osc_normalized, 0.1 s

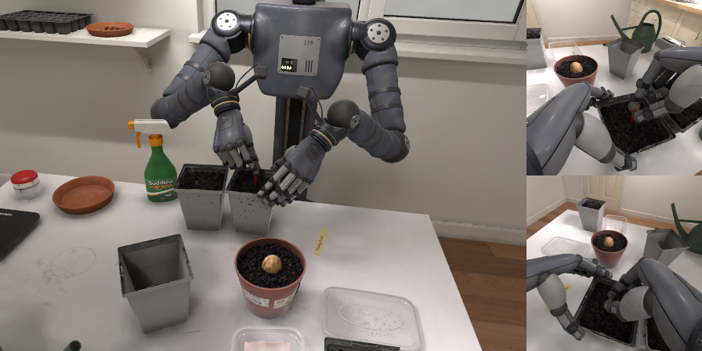R 571 -60 163, 3 49 -87, 100 -5 0, 0, tips 15 37 125, 16 56 126, 6 44 74, -10 40 66, -21 39 59. L 574 -27 133, -6 -67 -74, -100 9 0, 96, tips 16 11 122, 21 -107 124, 4 -108 124, -13 -103 121, -28 -101 104. Camera 1265 40 584, -84 -10 -53, -14 99 3

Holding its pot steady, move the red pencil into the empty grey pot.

[0.000, 0.000, 0.033, 0.000, 0.000, 0.000, 1.00, 0.005, 0.027, -0.011, 0.005, -0.027, -0.011, 0.000, 0.000, -0.010, 0.000, 0.000, -0.010, -0.003, 0.002, -0.007, 0.000, 0.000, 0.000, 0.000, 0.000, 0.000, -0.85, 0.000, 0.000, 0.000, 0.000, 0.000, 0.000, 0.000, 0.000, 0.000, 0.000, 0.000, 0.000, 0.000, 0.000, 0.000]
